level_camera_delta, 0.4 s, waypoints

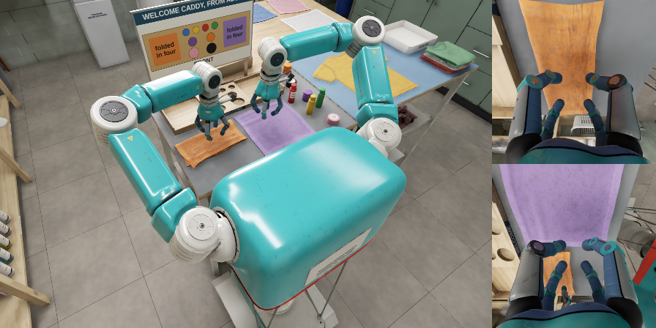R 83 625 743, -1 100 1, -22 1 -98, 36, tips 0 -25 123, 25 0 123, 0 25 123, -25 0 123. L -98 673 691, 2 100 0, 98 -2 -20, 50, tips 0 32 123, 32 0 123, 0 -32 123, -32 0 123. Base. Camera 747, 2 78 63, 100 -2 0

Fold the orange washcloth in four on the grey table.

R602500513500503500499t500500500i500500500m500500500r500500500 L566513557501500500499t500500500i500500500m500499500r500500500
